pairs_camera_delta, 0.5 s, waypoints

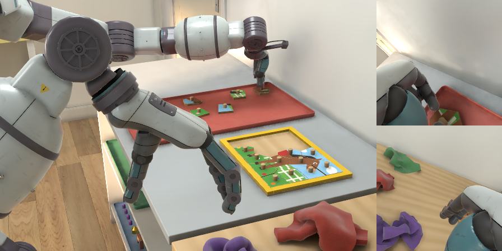R -13 99 741, 4 91 41, 99 1 -13, 119, tips 21 -14 152, 30 130 154, 6 130 155. L 260 -146 1834, 5 90 44, -14 44 -89, 10, tips 24 -37 133, 26 -79 135, 9 -54 93. Base. Camera 654, -4 -91 -41

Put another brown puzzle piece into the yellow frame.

R: position x=+0 y=+0 z=+0 | L: position x=+1 y=+18 z=+8 rotation rx=+0.0 ry=+0.1 rz=-0.1 grip=+1 thumb thumb_x=+0 thumb_y=+0 thumb_z=-1 index index_x=+0 index_y=+0 index_z=+0 middle middle_x=+0 middle_y=+0 middle_z=+0
